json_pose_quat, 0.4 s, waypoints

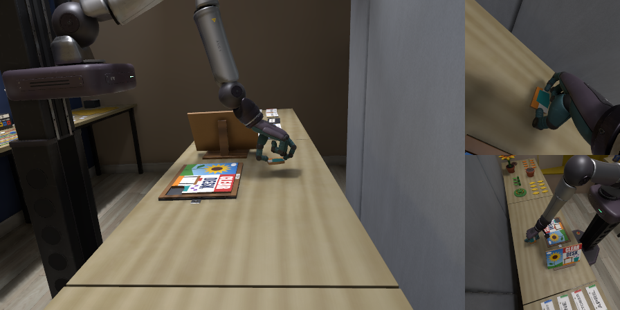R 586 36 32, 1 -1 -100, 100 8 0, 28, tips 17 18 107, 16 77 108, 6 45 63, -10 42 56, -22 41 51. Base. Camera 580 -870 319, -13 95 -27, 99 11 -7
{"arm": {"position": [0.586, 0.036, 0.032], "rotation": [0.007, 0.677, 0.736, -0.003], "gripper": 0.028, "thumb": [0.017, 0.018, 0.107], "index": [0.016, 0.077, 0.108], "middle": [0.006, 0.045, 0.063], "ring": [-0.010, 0.042, 0.056], "little": [-0.022, 0.041, 0.051]}, "base": [0.000, 0.000, 0.000]}

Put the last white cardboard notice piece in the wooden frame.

{"arm": {"position": [0.471, -0.039, 0.032], "rotation": [0.001, 0.391, 0.921, 0.000], "gripper": 0.013, "thumb": [0.017, 0.026, 0.105], "index": [0.017, 0.068, 0.105], "middle": [0.006, 0.046, 0.062], "ring": [-0.011, 0.042, 0.057], "little": [-0.022, 0.042, 0.051]}}
